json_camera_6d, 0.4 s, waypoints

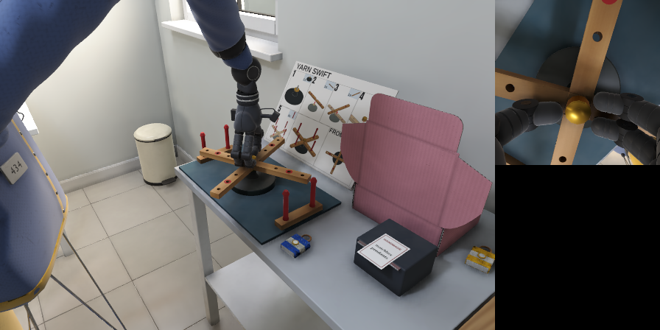R 10 -14 1079, 5 87 50, -34 48 -80, 31, tips 0 -28 159, 15 26 160, -15 26 161. Base. Camera 617, -4 -86 -50
{"arm": {"position": [0.010, -0.014, 1.079], "rotation": [0.938, 0.130, -0.321, -0.343, 0.484, -0.805], "gripper": 0.031, "thumb": [0.000, -0.028, 0.159], "index": [0.015, 0.026, 0.160], "middle": [-0.015, 0.026, 0.161]}, "base": [0.000, 0.000, 0.000]}

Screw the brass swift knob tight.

{"arm": {"position": [0.009, -0.014, 1.079], "rotation": [0.908, -0.246, 0.340, 0.417, 0.439, -0.796], "gripper": 0.031, "thumb": [0.000, -0.027, 0.159], "index": [0.015, 0.027, 0.160], "middle": [-0.015, 0.027, 0.161]}, "base": [0.000, 0.000, 0.000]}
